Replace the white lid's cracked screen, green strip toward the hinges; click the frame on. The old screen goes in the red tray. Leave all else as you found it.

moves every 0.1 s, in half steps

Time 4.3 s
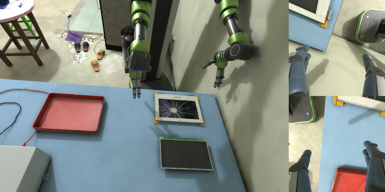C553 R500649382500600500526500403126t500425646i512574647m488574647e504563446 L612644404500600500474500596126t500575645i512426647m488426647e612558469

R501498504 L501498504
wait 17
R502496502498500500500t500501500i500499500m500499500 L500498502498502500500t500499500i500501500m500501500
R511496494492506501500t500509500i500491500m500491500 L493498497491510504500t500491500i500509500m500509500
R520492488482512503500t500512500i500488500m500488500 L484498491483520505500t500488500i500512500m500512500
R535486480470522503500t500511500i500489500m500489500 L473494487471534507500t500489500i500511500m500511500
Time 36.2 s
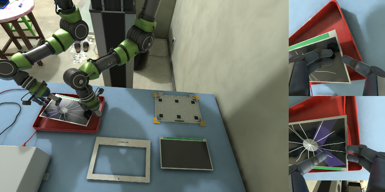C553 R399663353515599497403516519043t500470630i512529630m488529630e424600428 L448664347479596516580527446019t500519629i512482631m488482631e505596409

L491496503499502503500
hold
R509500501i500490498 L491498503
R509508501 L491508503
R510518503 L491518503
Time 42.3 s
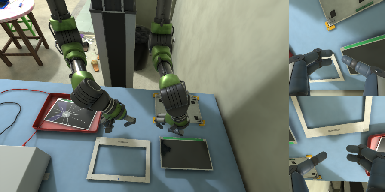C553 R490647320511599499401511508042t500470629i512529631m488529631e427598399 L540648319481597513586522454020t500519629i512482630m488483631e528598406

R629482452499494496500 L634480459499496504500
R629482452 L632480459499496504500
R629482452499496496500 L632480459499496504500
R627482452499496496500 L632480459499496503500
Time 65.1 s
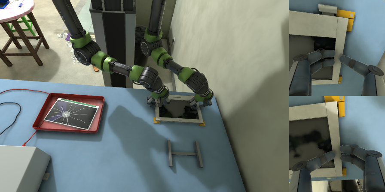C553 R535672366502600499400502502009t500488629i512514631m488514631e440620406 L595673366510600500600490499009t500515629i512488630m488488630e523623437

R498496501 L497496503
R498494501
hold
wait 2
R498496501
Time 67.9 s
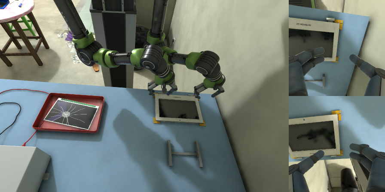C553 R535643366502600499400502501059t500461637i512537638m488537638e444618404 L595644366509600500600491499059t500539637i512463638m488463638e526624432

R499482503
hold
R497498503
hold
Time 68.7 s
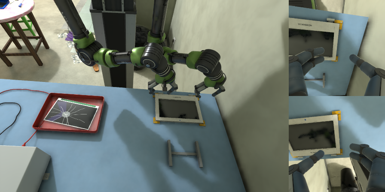C553 R535642366501600500400501501059t500461637i512537638m488537638e445618404 L595643366509600500600491499059t500539637i512463638m488463638e527624431

hold
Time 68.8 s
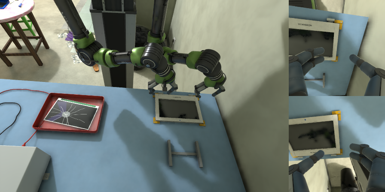C553 R535642366501600500400501501059t500461637i512537638m488537638e445618404 L595643366509600500600491499059t500539637i512463638m488463638e527624431

hold
hold
hold
hold
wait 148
done
